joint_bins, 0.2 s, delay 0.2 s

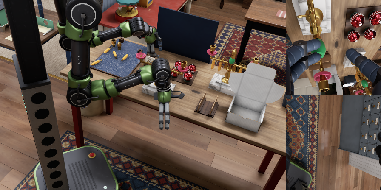R joints 21 -13 128 0 -103 100, 344 -413 259, -17 -61 -77, -51 -62 60, 126, tips 0 -75 146, 12 74 147, -12 74 147. L joints -22 -1 111 -37 -66 -114, 559 92 253, 37 -13 -92, 78 59 23, 39, tips 0 28 146, 12 -28 146, -12 -27 146. Torso joints 773. Base. Camera -175 -1187 1221, 34 67 -66, 91 -42 5

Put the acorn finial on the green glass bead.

128 128 128 128 128 128 255 128 128 128 128 128 128 128 128 128 150 131 125 126 96 166 77 128 128 128 128 128 128 128 128 128 128 128 128 128
